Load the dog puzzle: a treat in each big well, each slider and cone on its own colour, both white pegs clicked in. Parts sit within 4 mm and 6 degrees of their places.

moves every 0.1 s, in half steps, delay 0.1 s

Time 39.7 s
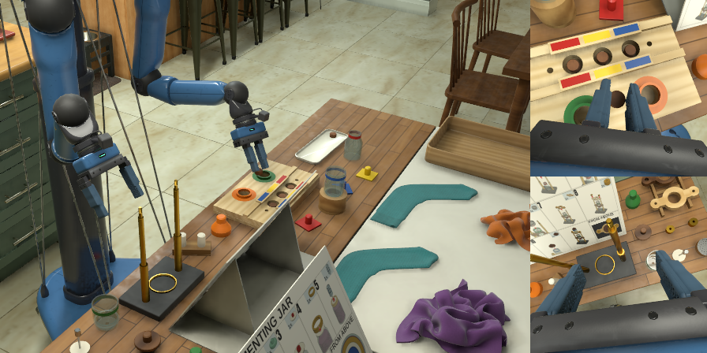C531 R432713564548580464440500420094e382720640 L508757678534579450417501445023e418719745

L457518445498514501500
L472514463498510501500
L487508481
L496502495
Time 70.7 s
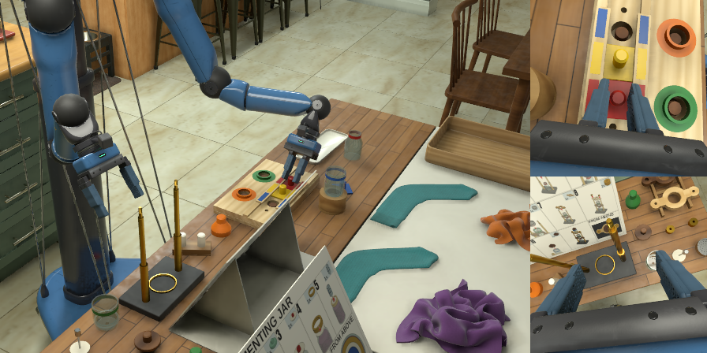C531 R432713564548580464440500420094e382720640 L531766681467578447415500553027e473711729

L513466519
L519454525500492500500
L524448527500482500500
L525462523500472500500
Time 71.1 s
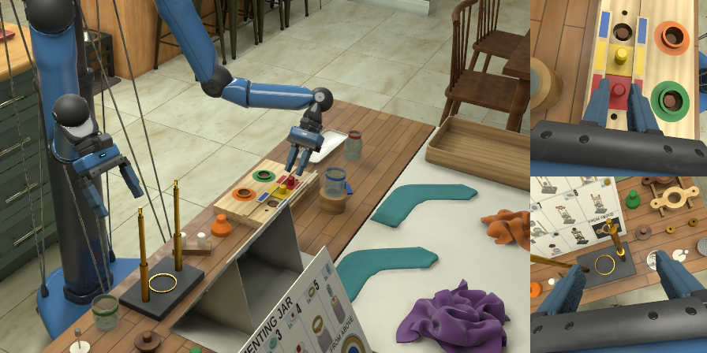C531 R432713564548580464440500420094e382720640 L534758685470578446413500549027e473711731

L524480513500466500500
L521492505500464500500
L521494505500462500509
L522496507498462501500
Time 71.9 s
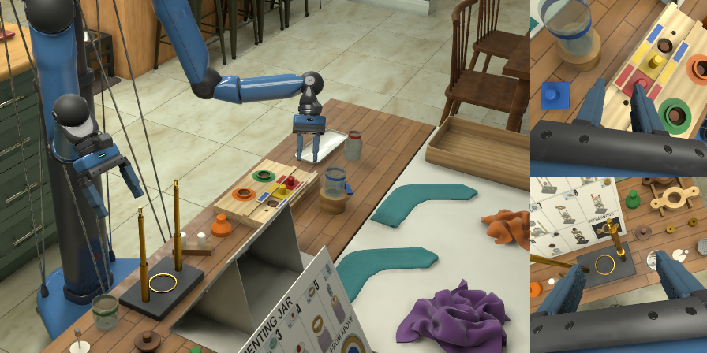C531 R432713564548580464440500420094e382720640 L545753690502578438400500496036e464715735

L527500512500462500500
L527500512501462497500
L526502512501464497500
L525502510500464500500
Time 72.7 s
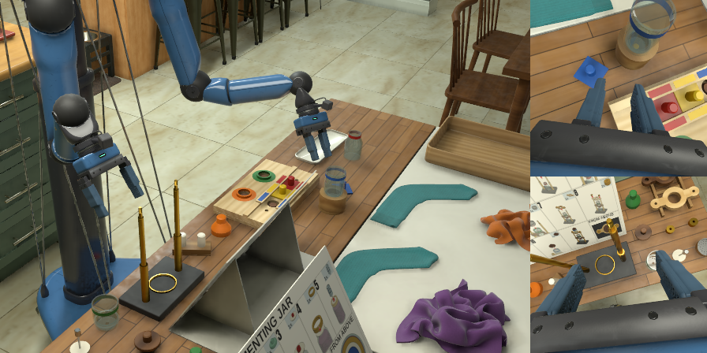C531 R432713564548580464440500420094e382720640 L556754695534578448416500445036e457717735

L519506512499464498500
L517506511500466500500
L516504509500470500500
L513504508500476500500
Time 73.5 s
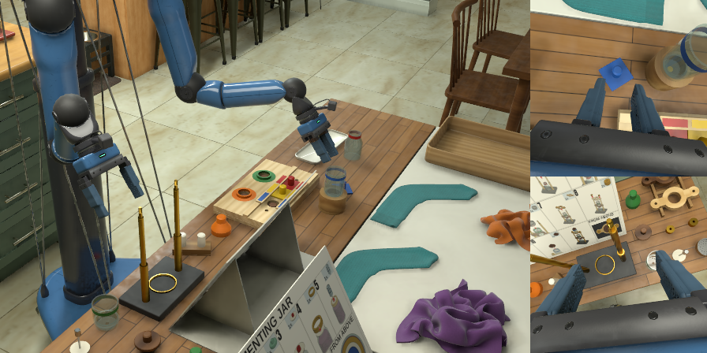C531 R432713564548580464440500420094e382720640 L562756698552578465445500416036e454718734

L507510495502500499494
L518522490
L530536483
L539546478
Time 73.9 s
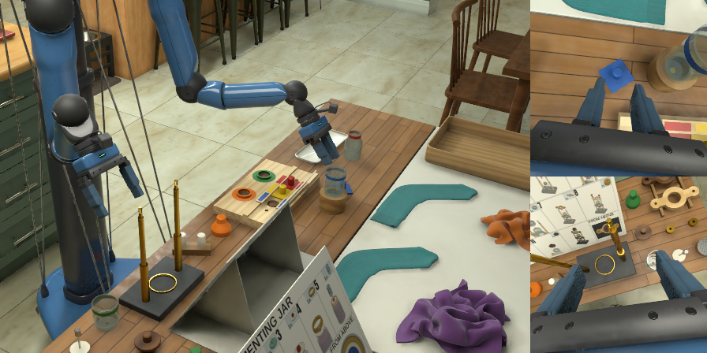C531 R432713564548580464440500420094e382720640 L564758697552578466445501416032e455718733

L539550473
L536546475
L526536482
L512524492
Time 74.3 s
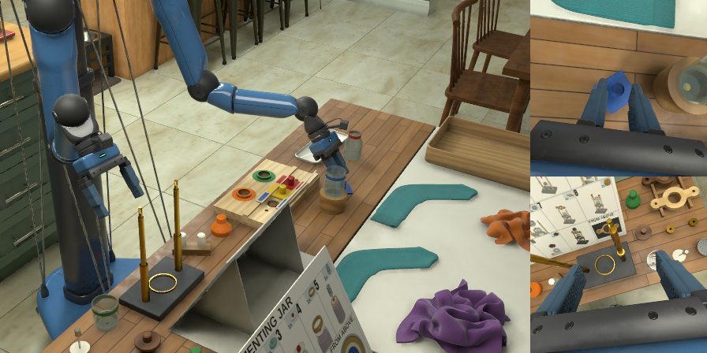C531 R432713564548580464440500420094e382720640 L573769692552578466445500416030e465714730

L505514496
L500508500500500500485
hold
L500502500
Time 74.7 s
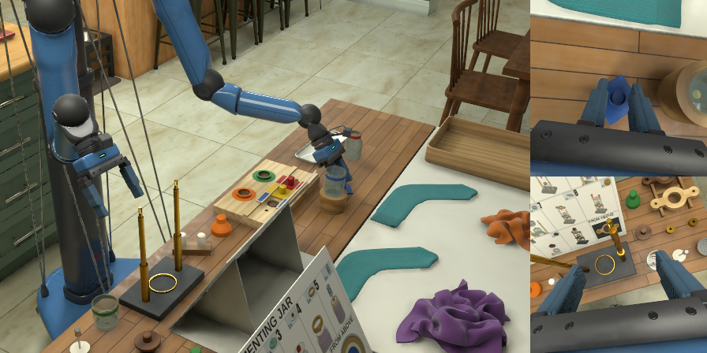C531 R432713564548580464440500420094e382720640 L574773691552578466445501416030e467713729

hold
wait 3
L500498500500500500494
hold
hold
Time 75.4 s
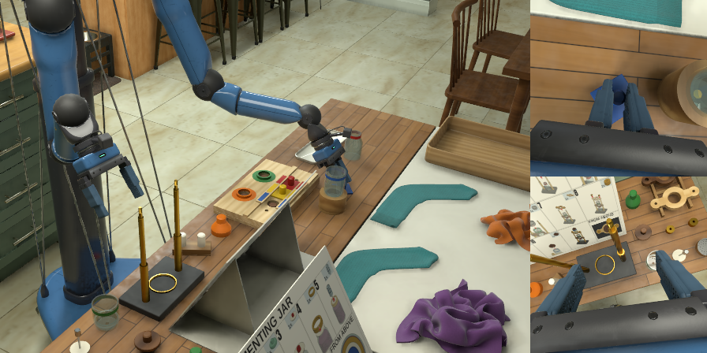C531 R432713564548580464440500420094e382720640 L575773691552578466445501416019e467713729

hold
L498482501
L494462502
L477444506501504502500
L455434510501510504500
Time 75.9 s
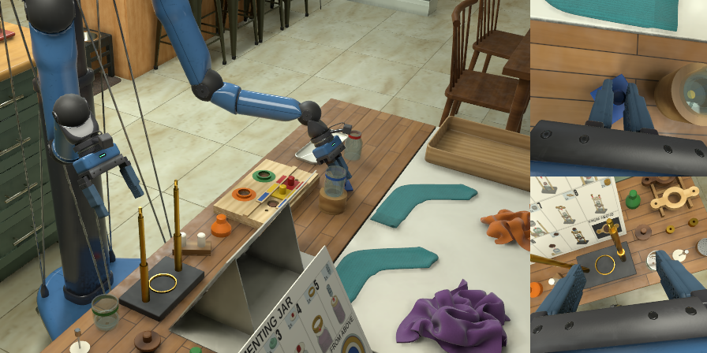C531 R432713564548580464440500420094e382720640 L573768691552578466445501417019e464715730

L432434511501516504500
L417440510503518503500
L409452494503520503500
L408464473501524504500
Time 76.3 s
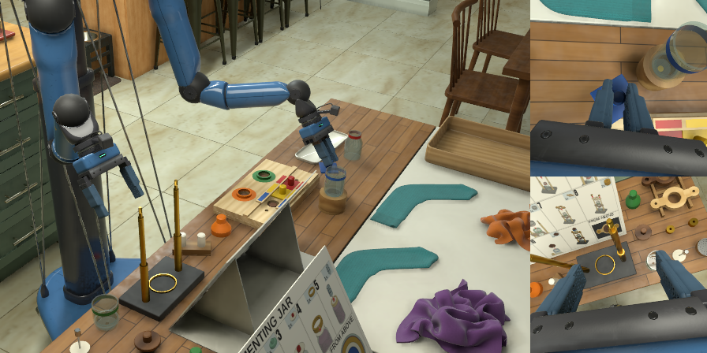C531 R432713564548580464440500420094e382720640 L560755693547580463437501422019e455718733

L413478450499524503500
L419490431498522501500
L423496421497522499500
L430498416497522499500
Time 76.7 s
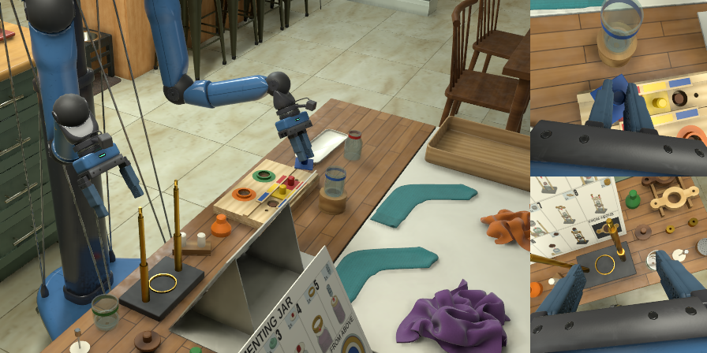C531 R432713564548580464440500420094e382720640 L541749683539580456425501434019e444720734

L437502412496524499500
L444506407496524499500
L447516409497522499500
L446528413497522499500
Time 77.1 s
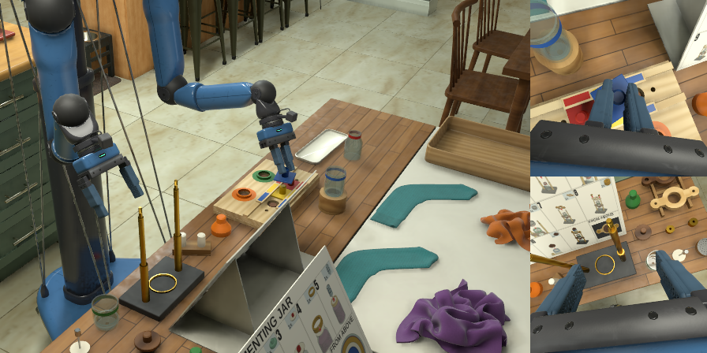C531 R432713564548580464440500420094e382720640 L527750664532579448415500448019e440720734

L447538423497522499500
L453542434497520499500
L464536453500514500500
L477526472500510500500
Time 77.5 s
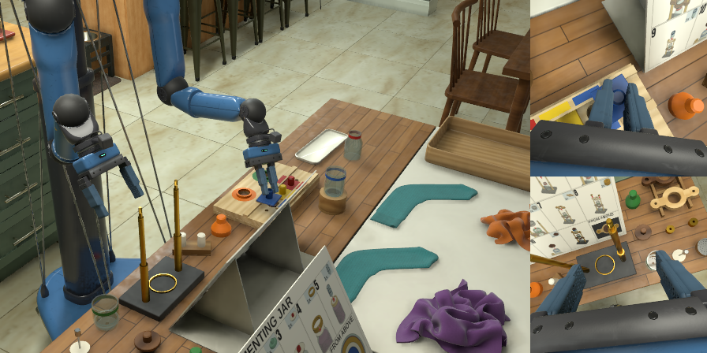C531 R432713564548580464440500420094e382720640 L515758646524578443407501462019e440720732

L489514487
hold
hold
hold
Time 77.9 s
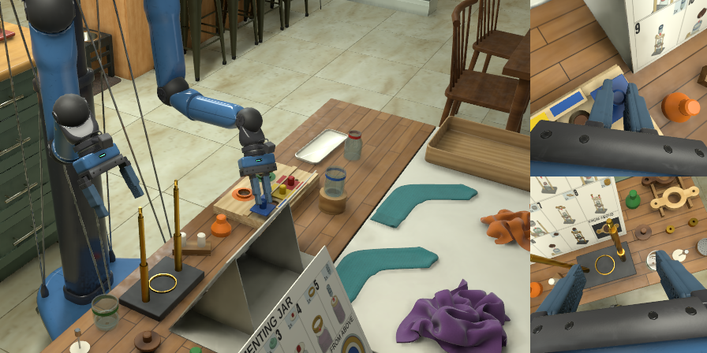C531 R432713564548580464440500420094e382720640 L512761643521578442406501466019e441720731

L500510500
L500520500
L500522500
L500516500
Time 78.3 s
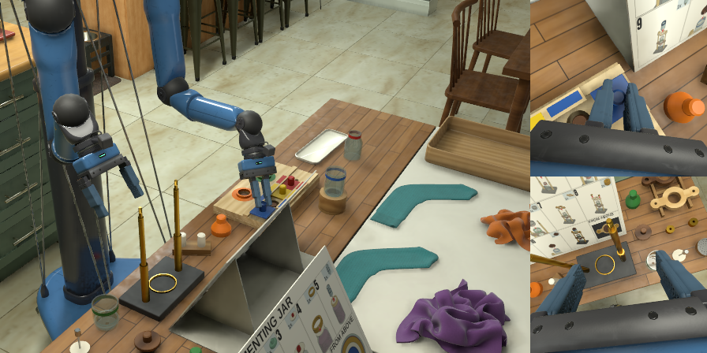C531 R432713564548580464440500420094e382720640 L512765642521578442406501466019e441720731

L500510500
hold
hold
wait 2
L506500511
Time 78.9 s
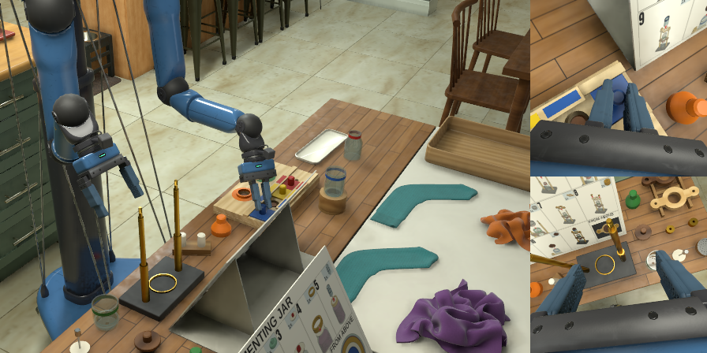C531 R432713564548580464440500420094e382720640 L512766642521578441406501466019e441720731

L512500523
L519500536
L522500543
L523500543
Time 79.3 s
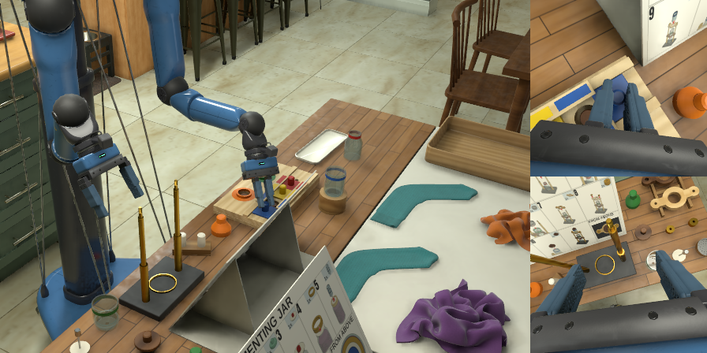C531 R432713564548580464440500420094e382720640 L515766648521578441406501466019e440720733

L522500539
L517500530
L510500518
L505500507
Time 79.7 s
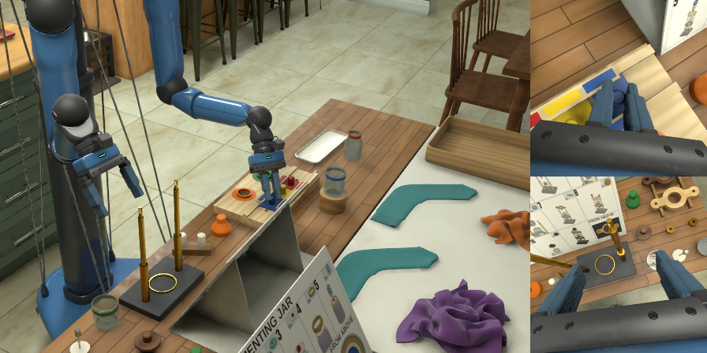C531 R432713564548580464440500420094e382720640 L519766656521578441406501467019e440720734

hold
hold
L500500500500500500510
L500500500500500500508
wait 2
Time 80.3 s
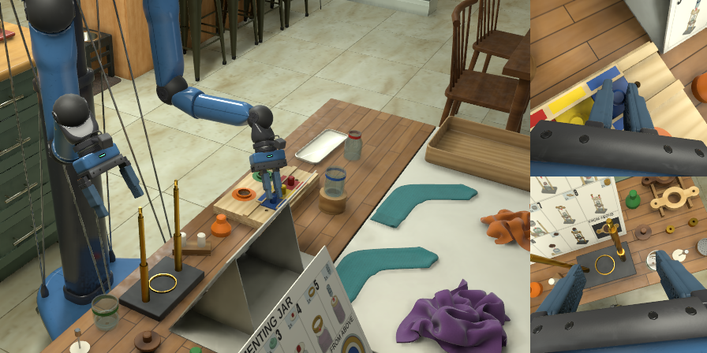C531 R432713564548580464440500420094e382720640 L520766656521578441406500466019e440720734

hold
hold
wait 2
L497484510
L492466520
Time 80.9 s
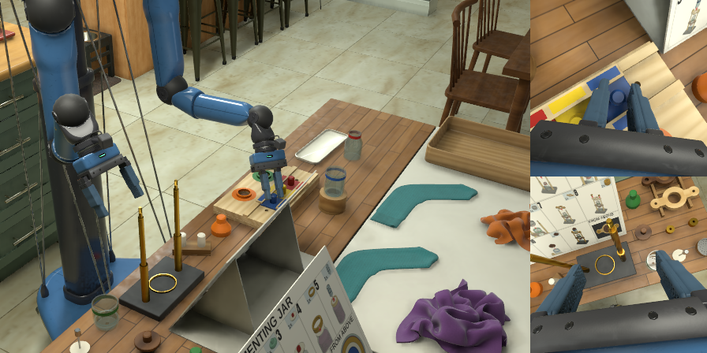C531 R432713564548580464440500420094e382720640 L520765657521578441406501466027e439720734

L480450526
L464440523501504502509
L439448500503510501500
L415466477503516501500
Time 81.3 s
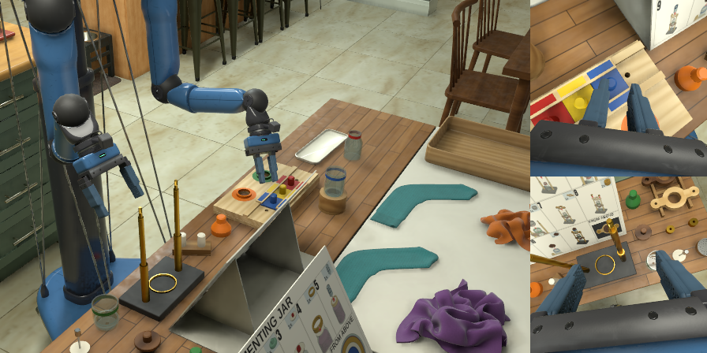C531 R432713564548580464440500420094e382720640 L514754661520578441405500468027e435720737

L407484459503518503500
L408494450503518501500
L413498450503520501500
L423498455503518501500
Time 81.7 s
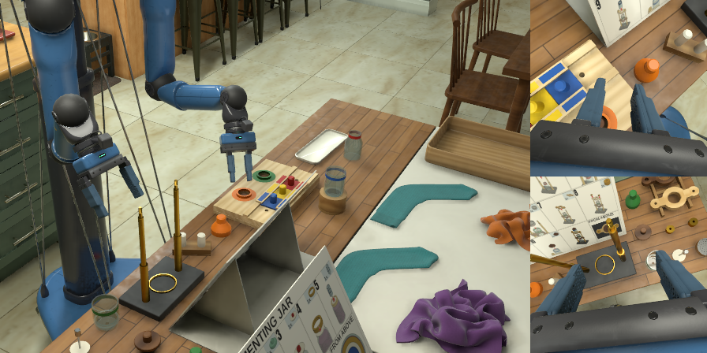C531 R432713564548580464440500420094e382720640 L491751651511580442401501483036e430720741

L441500466501514502500
L460500478501508502500
L481500488500504500500
hold
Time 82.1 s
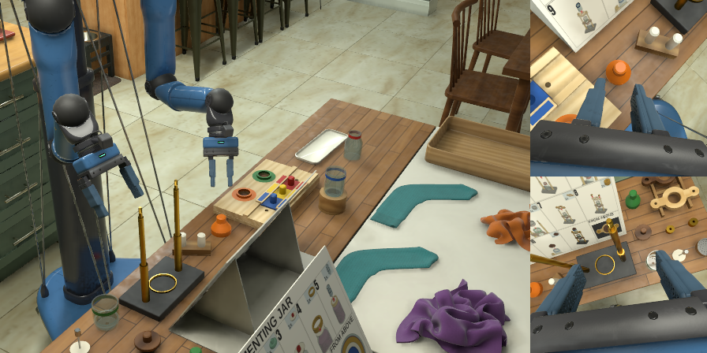C531 R432713564548580464440500420094e382720640 L482751645507581442401501490036e430720741

hold
hold
hold
L501510491
L502522480
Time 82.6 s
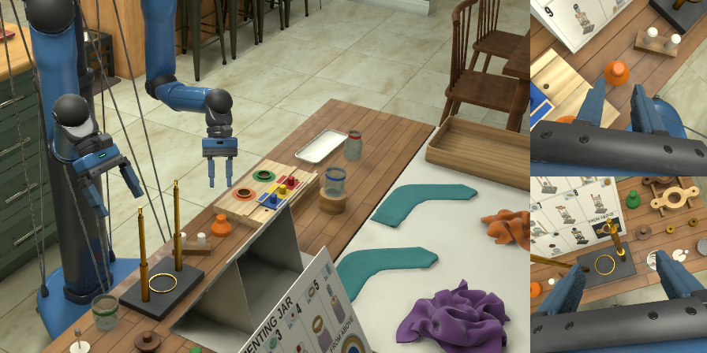C531 R432713564548580464440500420094e382720640 L482752645506581441401500490036e431720741

L503536467
L506546456
L504548452
L506546456
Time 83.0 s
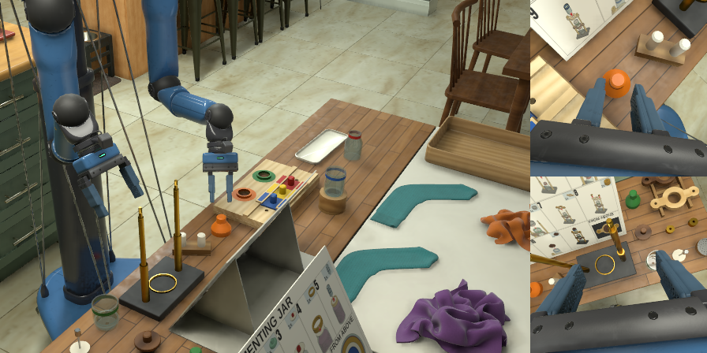C531 R432713564548580464440500420094e382720640 L483761636506581442401500490036e434720736

L502536470
L501526485
L501514496
L500506500500500500486
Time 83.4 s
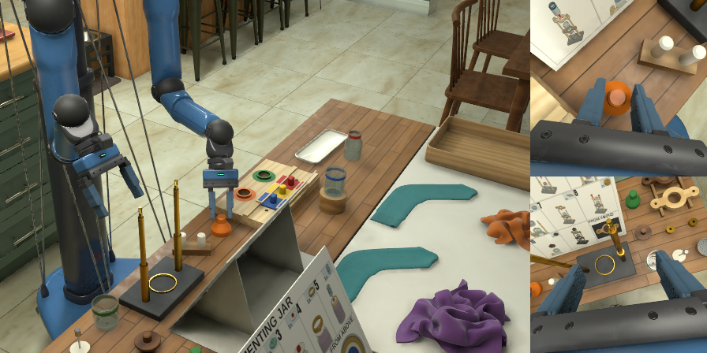C531 R432713564548580464440500420094e382720640 L483768631506581442401500490036e436720733

hold
L500502500
hold
hold
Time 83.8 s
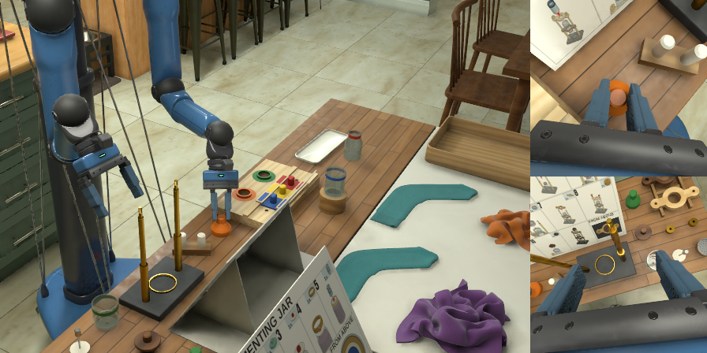C531 R432713564548580464440500420094e382720640 L483768631506581442401501490025e436720733

hold
L500484500501500502495
L501464504
L506442517500498500500
L510432535500496500500
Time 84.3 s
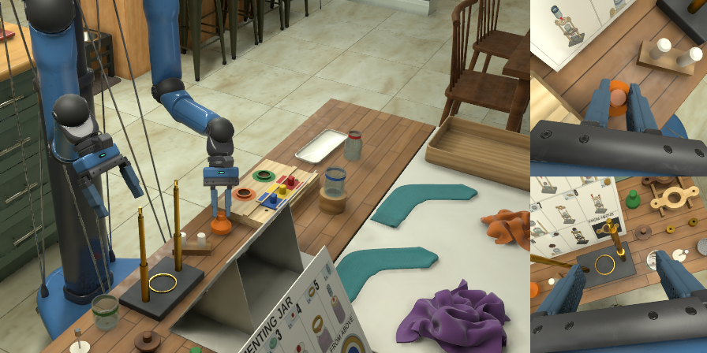C531 R432713564548580464440500420094e382720640 L484763632506581442401500490025e436720733

L521438558500492500500
L530454579500490500500
L536476589500490500500
L540494590500490500500
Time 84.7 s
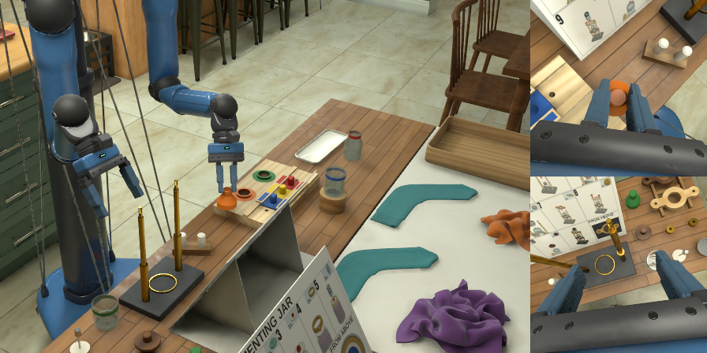C531 R432713564548580464440500420094e382720640 L488751644509581442401500485025e433720738

L539510586502492499500
L535522575502492499500
L526522555
L516518535
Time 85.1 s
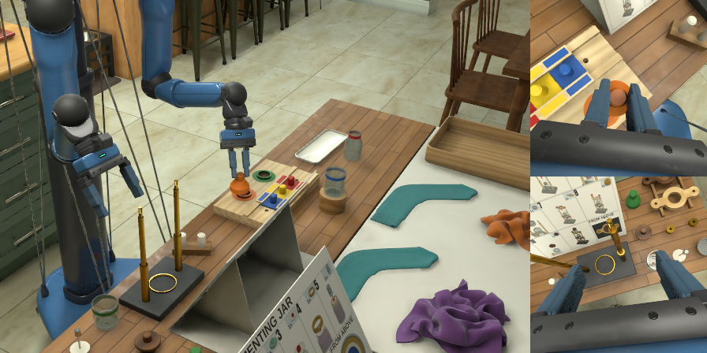C531 R432713564548580464440500420094e382720640 L496753662513581443402500478025e426720743

L508510516499498498500
L502504506
hold
hold
